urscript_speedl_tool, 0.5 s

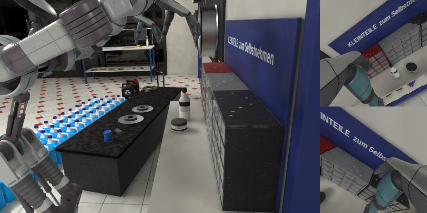R 81 63 1157, 0 100 0, 100 0 -10, 119, tips 21 -14 152, 30 130 154, 6 130 155. L -81 103 1639, 0 100 0, -100 0 10, 119, tips 21 14 152, 30 -130 154, 6 -130 154. Camera 1422, -1 31 95, 100 5 0

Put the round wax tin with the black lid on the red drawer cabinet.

speedl(in_tool([0.000, 0.000, 0.000, 0.00, 0.00, 0.00]), a=5) # right
rq_move(0) # right
set_thumb([0.000, 0.000, 0.000]) # right
set_index([0.000, 0.000, 0.000]) # right
set_middle([0.000, 0.000, 0.000]) # right
speedl(in_tool([0.146, -0.080, 0.133, 0.08, 0.00, 0.00]), a=5) # left
rq_move(0) # left
set_thumb([0.000, 0.000, 0.000]) # left
set_index([0.000, 0.000, 0.000]) # left
set_middle([0.000, 0.000, 0.000]) # left
